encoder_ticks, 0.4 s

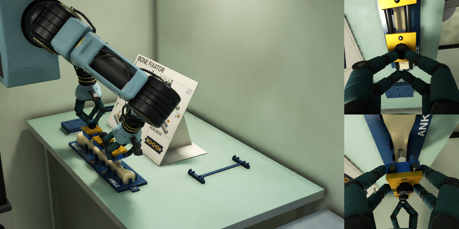R joints 45 47 -93 111 -112 38 61, 302 -26 90, -6 59 -80, -100 -1 7, 49, tips 18 -30 131, 19 35 132, -19 29 131, -19 -28 131. L joints 76 53 -119 128 -125 68 -102, 301 186 120, 2 6 -100, -99 12 -1, 8, tips 20 12 128, 19 -12 129, -19 -5 128, -19 5 128. Torso joints 909. Base. Camera -315 -1367 795, 48 79 -37, 85 -52 0
2562,2583,986,3313,778,2476,2738,49,18,-30,131,19,35,132,-19,29,131,-19,-28,131,2916,2653,694,3501,624,2825,884,8,20,12,128,19,-12,129,-19,-5,128,-19,5,128,909,0,0,2048

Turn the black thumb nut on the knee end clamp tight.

2564,2580,987,3310,781,2478,2737,34,18,-29,131,18,29,131,-20,30,131,-19,-29,131,2924,2626,662,3475,616,2813,757,0,19,-9,118,19,22,108,-19,21,109,-19,-21,110,908,0,0,2048
